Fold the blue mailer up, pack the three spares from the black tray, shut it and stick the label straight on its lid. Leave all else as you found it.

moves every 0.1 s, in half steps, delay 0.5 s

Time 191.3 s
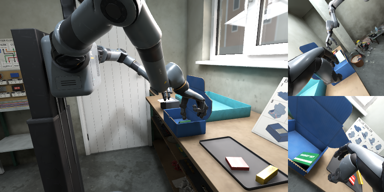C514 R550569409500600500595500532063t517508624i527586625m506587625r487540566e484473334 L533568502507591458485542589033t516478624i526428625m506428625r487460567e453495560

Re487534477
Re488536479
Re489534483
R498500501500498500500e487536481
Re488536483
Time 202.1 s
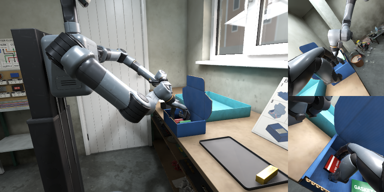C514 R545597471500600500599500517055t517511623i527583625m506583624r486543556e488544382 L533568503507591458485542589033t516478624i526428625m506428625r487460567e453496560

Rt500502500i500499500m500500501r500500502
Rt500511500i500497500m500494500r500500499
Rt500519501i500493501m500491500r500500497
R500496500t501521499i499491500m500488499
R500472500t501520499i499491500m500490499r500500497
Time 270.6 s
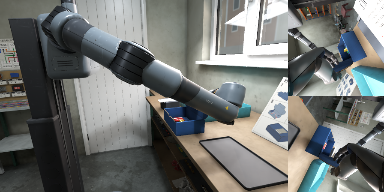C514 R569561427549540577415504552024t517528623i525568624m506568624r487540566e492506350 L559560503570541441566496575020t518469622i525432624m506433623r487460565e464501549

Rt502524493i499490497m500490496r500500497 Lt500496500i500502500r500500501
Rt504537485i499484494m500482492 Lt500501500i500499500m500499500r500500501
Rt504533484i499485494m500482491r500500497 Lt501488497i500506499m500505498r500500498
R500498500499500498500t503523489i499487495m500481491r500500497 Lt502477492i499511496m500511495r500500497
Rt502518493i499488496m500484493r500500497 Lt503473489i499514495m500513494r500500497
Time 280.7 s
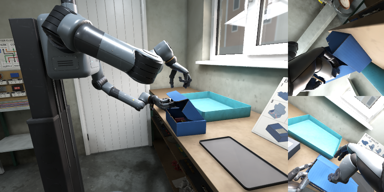C514 R544545471493600506599506511057t517510623i527583624m506583624r487540566e499510377 L543574488599489492506486599000t517460622i524446623m506447623r486457556e416540531

R490518497
hold
hold
hold
Lt500491497i499509496m500506497
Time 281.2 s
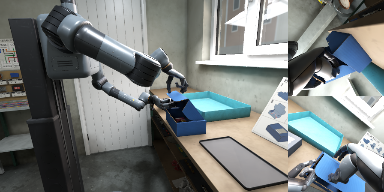C514 R540553471496600507599504511057t517510623i527583624m506583624r487540566e497513376 L543574488599489492506486599000t517460622i524446623m506447623r486457556e416540531

Lt500501500i500501500m500501500
Li500499500m500499500
Lt500501500i500498500m500498500
Lt500501500i500498500m500498500
Lt500502500i500497500m500497500
Lt500510500i501491500m500490500r500502504
Lt500511501i501492501r500503506
Lt500508501i501493501m500492501r500503507
Lr500501506
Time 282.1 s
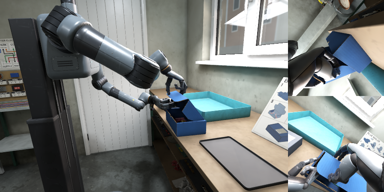C514 R540553471496600507599503511057t517510623i527583624m506583624r487540566e497513375 L543574487599489492507486599002t517463622i524443624m506444624r486457556e416540531

Rt500501501 L486496497500504500500r500500504
L461490491499508498500m500499500
L443488491499508498500t500502500i500498500m500497500r500500502
L439490496r500500501
L448492514499502498500t500505500i500495500m500495500
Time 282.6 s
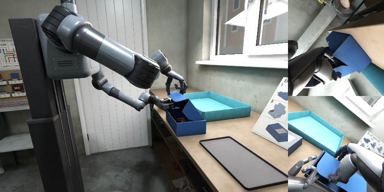C514 R540553471496600507599503511057t517510623i527583624m506584624r487540566e497513375 L543574487599489492507486599022t517473623i525434625m506434624r487460564e416540531

L465492538
Rt500499499 L478492557t500505500i500495500m500496500
L483492566
L488490551491498512500t500505500i500496500m500496500
L497486527473492531500t500509500i501491500m500491500
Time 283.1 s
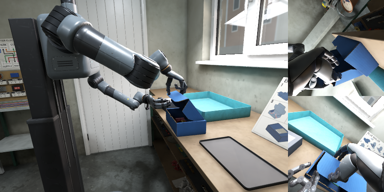C514 R540553471496600507599503511056t517511624i527583624m506584625r487540566e497513375 L530572487598488487511486598027t517475623i525432625m506431625r487460567e406537534

L503482509459488546500t500514500i501487500m500486500
L506482504457488552500t500517500i502483500m500483500
L506482506457488552500t500518500i502483500m500482500
L505484509457486552500t500516500i501485500m500484500
L505484509455486552500t500511500
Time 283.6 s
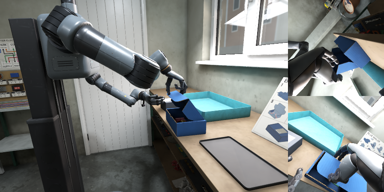C514 R540553471496600507599503511057t517510623i527583624m506584624r487540566e497513375 L526569500600502491509500600045t517484623i526422625m506422625r487460567e401530541

Rm500499500 L507484508457488552500i500495500
L508484510457488552500
L508486510457488552500
L508488510457488552500
L508486512457488552500
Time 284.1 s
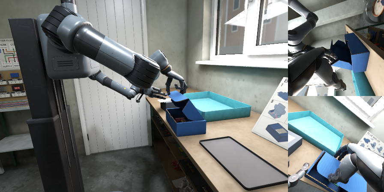C514 R540553471496600507599503511058t517510623i527583624m506584624r487540566e497513375 L527566502591542494489537592091t516507624i528400625m506399625r487460567e403522550

L508488512456486554500
L509490514456486554500
L509490514457488552500
L509490514457488552500
L512490515458488553500
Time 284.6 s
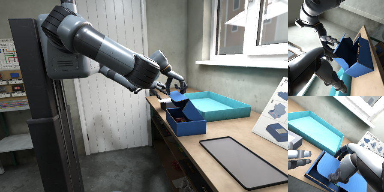C514 R540553471496600507599503511058t517510623i527583624m506584624r487540566e497513375 L529563505561576476453559566094t516508623i529398625m506398625r487460567e412509560

L514492516461488552500
L527500511474490547500
L547510502495498540500
L572518493519506529500
L593528488542514521500e629474458
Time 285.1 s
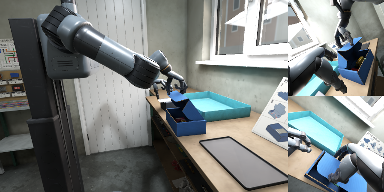C514 R540553471496600507599503511058t517510623i527583624m506584624r487540566e497513375 L531560507526582448420548536094t516508623i529398625m506398625r487460567e427490566

L601536481552520515500e641470437
L595542470552520513500
L579546453541514509500
Rt500501501 L552554431527508503500
L524550432515504501500
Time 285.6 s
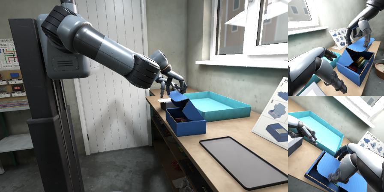C514 R540553471496600507599503511058t517510623i527583624m506584624r487540566e497513375 L545564507501589454411521539094t516508623i529398625m506398625r487460567e452481561

L507526461
L501506491502500499500
R499500503m500500501
R498502501
hold
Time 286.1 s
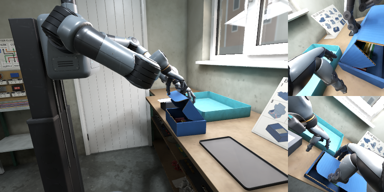C514 R540553471496600507599503511057t517510624i527583624m506583624r487540566e497513375 L563578492491598485415500553094t516508623i529398625m506398625r487460567e480480539

Rm500499500
Rt500500499 L498500501
R500500500
Rm500499499
hold
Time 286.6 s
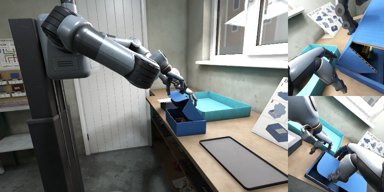C514 R540553471496600507599503511057t517510624i527583624m506584625r487540566e497514375 L563578492491598485415500553094t516508623i529398625m506398625r487460567e481480538

hold
L499512498
R499502498499500498500 L497526497
R496516495501502485500 L496530495500502500500
R492530490503504473500 L497524499
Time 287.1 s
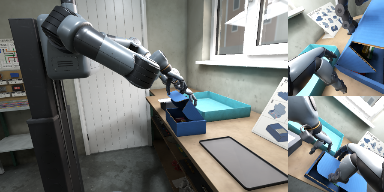C514 R540553471496600507599503511057t517510623i527583624m506584625r487540566e497513375 L563578492491598485415500553094t516508623i529398625m506398625r487460567e481480539

R492538490504504471500 L497514499
R495540491503502473500t500500501 L499504498
R502542493501502478500i500500501e487514494
R509542497501502485500e491508499
R515540499t499501500e494508502
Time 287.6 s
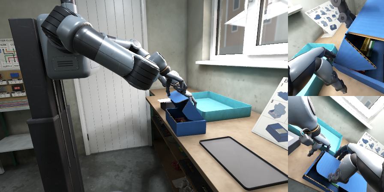C514 R540556470506600508599493510057t517510623i527583624m506583624r487540566e495516374 L562583492491598485416500554094t516508623i529398625m506398625r487460567e481485538

R515540501e495508504
R515542501501500504500t500508500i500497500m500497500r500501500 Li500501500
R513542500t501509500r500501500 Li500502500
R506540498500500506500i500498499r500501499
R497540499
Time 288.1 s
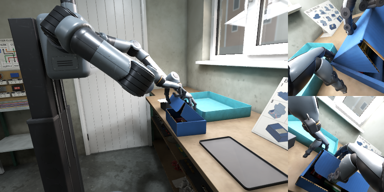C514 R541566469523597509597476508060t517507624i527583625m506583624r487540565e492519372 L562584492491598485415500553094t516508623i529397625m506398625r487460567e481485537

R497530497500500506500r500500498
R499518498
hold
Rr500500499
R501508497
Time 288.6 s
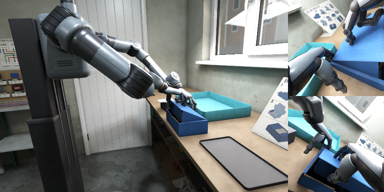C514 R542574469520598509597479508058t516508624i527581624m506583623r487541564e491521374 L562584492491598485415500553094t516508623i529398624m506398625r487460567e481485537

R496490495500498513500r500500499 Li500502501
R488472490499496520500e511482483
R479466488499496520500r500500499e512480481
R473476489499496515500t500507499i500499500 L500494500i500501500
R470500494499498509500m500496500r500501499 L499466503i500499500
R471524496t500495500i500503500m500501500r500499505 L501438508499496498500
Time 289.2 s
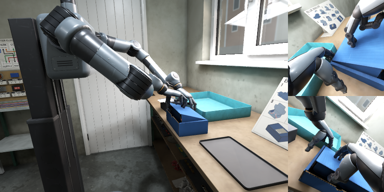C514 R541574469517598509598482509059t517508624i527581624m506585624r487541562e491521373 L562584491491598485415500553094t516508623i529398624m506398625r487460567e481485537

R476538498499500503500m500502500r500499505 L500424517500490494500
R487528500r500499505 L497450516501490496500
R496514501 L498482507
Rm500500501
hold
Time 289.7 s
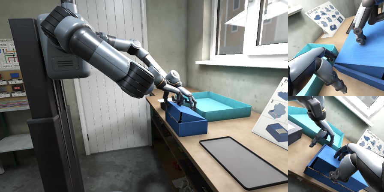C514 R534572467507599508599492512050t517515623i527581624m506582624r487541562e491520370 L562577492491598485415501553094t516508623i529398625m506398625r487460567e480479540

R500504500
hold
R500500500500500500500
hold
hold
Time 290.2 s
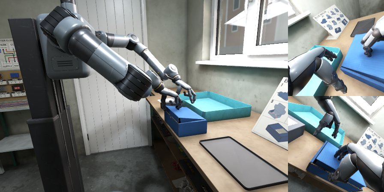C514 R533575467507600508599493512058t517510624i527584624m506584624r487540567e490521370 L562571494494599485413502549093t516508623i529398625m506398625r487460567e478474542

hold
hold
R498510501 L499484509501496497500
R496522501 L499464520502490493500
R494530500501500502500 L496440542502476487500
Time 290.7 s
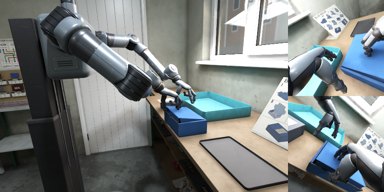C514 R533575467507600507599493512058t517509624i527584624m506584625r487540567e490521370 L562571494494599485413502549093t516508623i529398625m506398625r487460567e478474542

R494530500 L488426562501464480500t500496501i500502500m500502500
R496522499m500499500 L473432567502460476500i500504500m500504500
R497504499500498500500t500502500i500498500m500497500 L454452561502462476500t500494500i499506499m500507499
R506470492499492503500t500506500i500497501m500497500 L427480552504466475500i500503500m500504500
R518438479499482503500t500514499i499493500m500493499r500500497e521460463 L407502544504468475500t500495500i500505500m500506500e399520549
R535432460496466501500t501526496i499487499m500488498e525440438 L393514540505470473500t500491500i500505500m500506500e405520538
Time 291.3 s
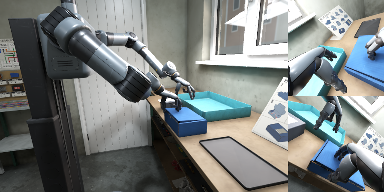C514 R532580467506600508599493512059t517509624i527584624m506585625r487540567e488523370 L561559503506599486406510534093t516508623i529399625m506398625r487460567e470465550

R547452443494450502500t502529494i499484498m500485497r500500497e519428423 L389520535505472473500t500494500i499507500m500508500e418516525
R558468430493440505500t500494501i500501500m500499501r500500502e513418419 L387524534505472473500t500490500i499510500m500511500e432514518
R564476424493434505500t499486503i500504501m500502502e510410428 L387526534505470473500t500490500i499511500m500512500
R566478423493432505500e511400443 L386526537505470473500t500498500i500501500m500501500
R564480424494432502500t499495500i500499500m500499500e517394464 L393526534506472475500t500493500i500502500m500503500r500500499
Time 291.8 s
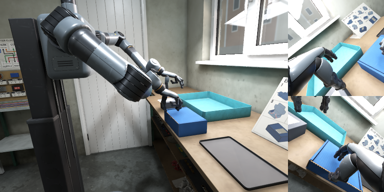C514 R536571462505600507596494526039t517522623i526577624m506578624r487540565e491516363 L542555518532595496406533504076t517499624i528407625m506407625r487460567e444466563

R560478432494438502500e517398483 L432518522503484484500t500501500i500502500m500502500r500500501
R556480437495446504500t500501500e518418502 L473510508501494496500t500498500m500505500r500500501
R544484452497456503500e515452512 Lt500498500i500504500
R523492475498476501500e506482506 Lt501489499i500504500m500505499r500500499
Re504496505 Lt500500499i500501500m500501500r500500499
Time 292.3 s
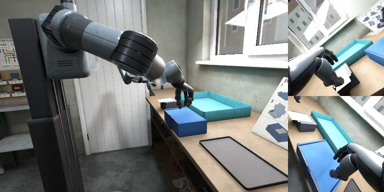C514 R550565445500600502570499572039t517520624i526575625m506575625r487540566e495492346 L515560527553584510417554484056t517489624i527416625m506417625r487460567e430470567

Lt500500499i500501500
Lt500503500
Lm500499500
hold
L504500499
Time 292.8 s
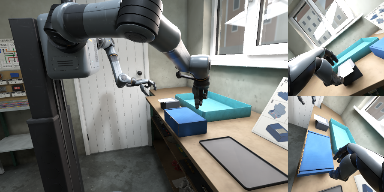C514 R560561432500600498539502592036t517520624i526573624m506573624r487540566e498481347 L510562529556582514420557480044t517483624i526421625m506423624r487460567e430471567

L502500499
hold
hold
hold
L504528505506500481500t500498500i500502500m500501500
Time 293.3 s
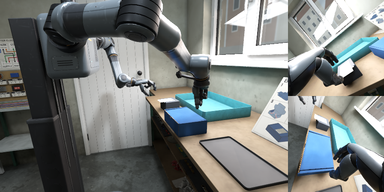C514 R560561432499600498539502592036t517520624i526573624m506573624r487540566e498480347 L510562529555582514420557480047t517485623i526422625m506422624r487460566e430471567

L507556508511500460500t500496500m500502500
L512568509512500455500t501483497i499509498m500508498r500500498
L518564508509500459500t500496500i500505500m500504500r500500501
L526558508509500465500t500497500i500505500m500504500r500500501
L530550506508498474500t499501501i500500501m500500501r500500501e537576466
L520530503503498486500t501488498i500506499m500506499r500500498
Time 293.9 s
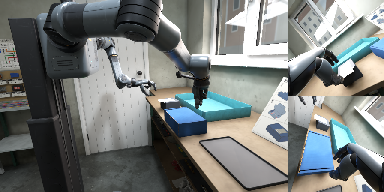C514 R560561432500600498539502592036t517520624i526573624m506573624r487540566e498480347 L511567530567573517429569483044t517483623i526423625m506422624r487460566e436480566

L509510501t500501500i500502500m500501500r500499500
L501500502i500499500m500501501r500500501
Lt499507501i500497500m500499501r500500501
hold
hold
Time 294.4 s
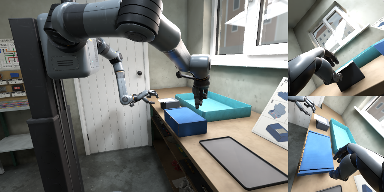C514 R560561432500600498539502592036t517520624i526573624m506573624r487540566e498481347 L518580532584550521452587488029t517474623i526429625m506428624r487460566e446502558

L500498500
hold
hold
hold
L512500504t500499500m500501499
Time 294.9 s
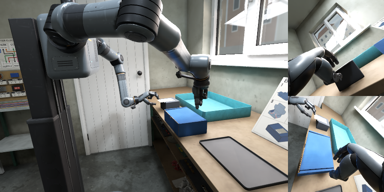C514 R560561432500600498539502592036t517520624i526573624m506573624r487540566e498481347 L518580532584550521451586488031t517477623i526429624m506429625r487460567e446502558

L526500508t500494499i500502500m500503499r500500499
L532502508t500499500i500499500m500501500r500501500
L530502506t501492499i500503500m500504500r500500499
L518500504t500502501i500501501m500499501r500500501
Lt500497500i500502500m500502500r500499500
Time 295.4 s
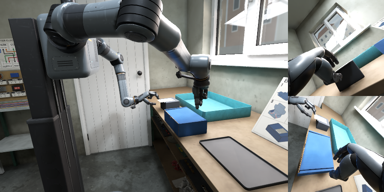C514 R560561432500600498539502592036t517520624i526573624m506573624r487540566e498481347 L520580533584550521451587488031t517477623i526429624m506430624r487460567e446502558

Lt500504501i500500501m500498500r500500501
Lt500499500i500504500m500503500
Lt500497500i500505500m500505500
Li499507499m500505500
Lt500496500i499506500m500505500
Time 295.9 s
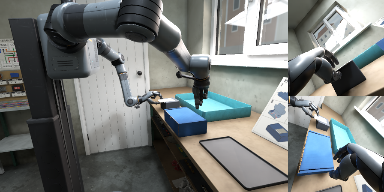C514 R560561432500600498539502592036t517520624i526573624m506573624r487540566e498481347 L525580534584550521451586488025t517473623i526431625m506432625r487460567e448502557

Lt500497500i500505500m500505500
Lt500497500i500505500m500505500
Lt500497500i499506500m500505500
Lt500496500i499506500m500505500
Lt500496500i499506500m500505500
Lt500496500i500505499m500505500
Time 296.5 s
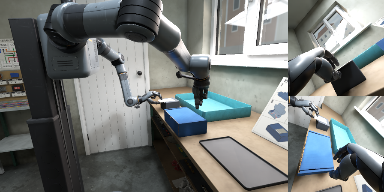C514 R560561432500600498539502592036t517520624i526573624m506573624r487540566e498481347 L525580534584550521451586488015t517470623i525438625m506438625r487460567e448502557

Lt500496500i500502499m500504500
Lt500495500m500500499
Lt501485495i499508497m500507496r500500498
Lt503472487i499516493m500514491r500500497
Lt506463479i498523490m500521488
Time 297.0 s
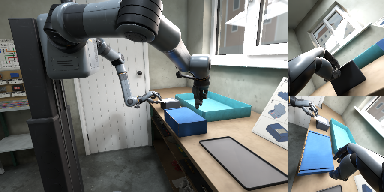C514 R560561432500600498539502592036t517520624i526573624m506573624r487540566e498481347 L525580534584550521451586488003t517465624i524446625m506445625r487460567e448502557

Lt505466481i498523489m500521488r500500497
Lr500500497
Lr500500497
Lr500500497
L500506500t506468482r500500497
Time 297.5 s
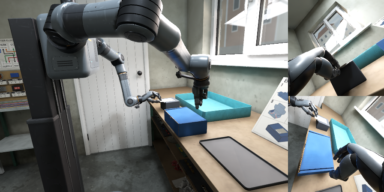C514 R560561432500600498539502592036t517520624i526573624m506573624r487540566e498481347 L525579534584550521452587488000t517460623i524447625m506446624r487460565e447502557

L500490500
L500470500r500499498
L496454499
L493440498e490452519
L493428498m500517489r500499498
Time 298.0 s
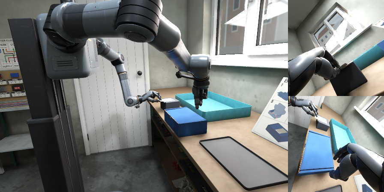C514 R560561432500600498539502592036t517520624i526573624m506573624r487540566e498481347 L525579534585549521453587488000t516459622i524448625m506447625r487460561e447502557

L494426496
L498428488
L503434478
L512452451501502497500e509482501
L521470422501504497500
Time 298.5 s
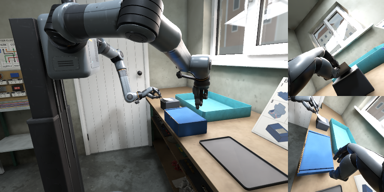C514 R560561432500600498539502592036t517520624i526573624m506573624r487540566e498481347 L524568534584550521451586488000t517459622i524448625m506449624r487459558e444491562

L531488397500504500500
L536498387500504500500e561552468
L538504380500506500500e569556456
L537504378e569556450
L536502376500504500500e566558440
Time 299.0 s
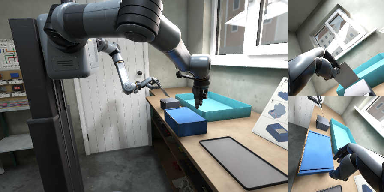C514 R560561433500600498539502592036t517520624i526573624m506573624r487540566e498481347 L525552526584550520451587489000t517459622i524448625m506449624r487458556e444485563

L535502377500506500500e561554433
L537500378500506500500e559548428
L537502378500506500500e556546418
L537502378500506500500e550542414
L534502386e544534414
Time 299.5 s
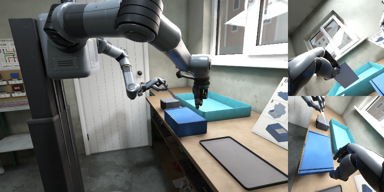C514 R560561432500600498539502592036t517520624i526573624m506573624r487540566e498481347 L535552494585550517451586490000t517459622i524448625m506449624r487458556e461500551

L521502429500504500500
L506500475
hold
hold
Lt506470483i498522488r500499500
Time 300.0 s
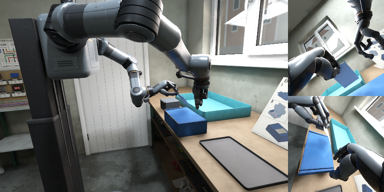C514 R560561432500600498539502592036t517520624i526573624m506573624r487540566e498481347 L546552458585550514451587492000t517459622i524448625m506449624r487458556e475512529

hold
L501512497
L501534497
L497548497499502498500
L492548494501502496500
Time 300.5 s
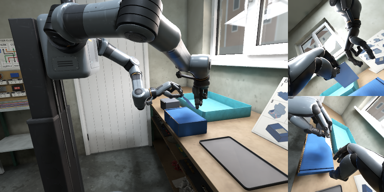C514 R560561433500600498539502592036t517520624i526573624m506573624r487540566e498481347 L546552455586550513451587493000t517459622i524448625m506449624r487458556e476512527

L486544497501502496500
L483538495501502496500e494518483
L482536498e494516483
R500500500 L482536496501500497500e491520482
L487528498501500497500e493518486
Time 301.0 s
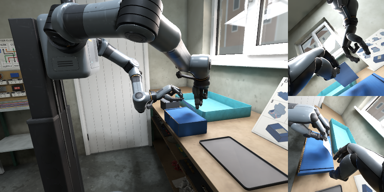C514 R560561432500600498539502592036t517520624i526573624m506573624r487540566e498481347 L546559455586549512451587493000t517459622i524449625m506449624r486457556e475517524

L493514498499500498500
hold
L500500500
hold
R500506517500494500500
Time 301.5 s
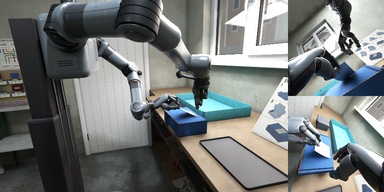C514 R560561432500600498539502592036t517520624i526573624m506573624r487540566e498481347 L542570454588546512454589494000t517459622i524449625m506449624r486457556e473522519

R498518547500486500500 L503500501
R498530571501480502500 L505502502
R498532577500478500500e529526568 L505502502
R497534573500480500500 L504500501
R495540563500484500500
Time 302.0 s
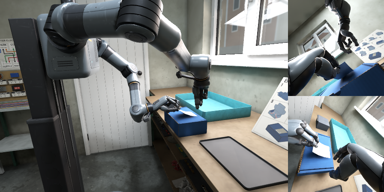C514 R560561433500600498538502592036t517520624i526573624m506573624r487540566e498481348 L542571454588545512455589494000t517459622i524449625m506449624r486457556e472522519

R494546549500488500500
R497546533
R499542520
R498536507
R498524501
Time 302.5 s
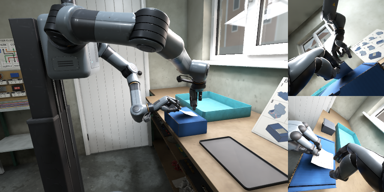C514 R560570451499600498521502598036t517520624i526573624m506573624r487540566e504489365 L543571454588546512455589494000t517459622i524449625m506449624r486457556e472522519

R499516496i500502501
Ri500503501m500502501 Lt507470484i498522488m500517488
Rm500503502
Ri500504501
R501516496498500501500
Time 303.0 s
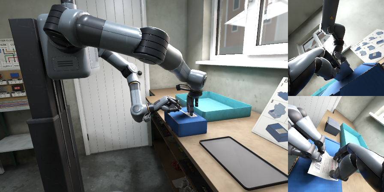C514 R559579458500600499518501598035t517520624i526571624m506571623r487540566e504495371 L543571454588545512455589494000t517459622i524449624m506449624r486457556e472522519

Ri500505502m500504502
hold
Ri501506501m500505502 Lt503484494i499512495m500509495
Lt500499500i500501500m500501500
Ri501507501m500505502 Lt500501500i500499500m500499500
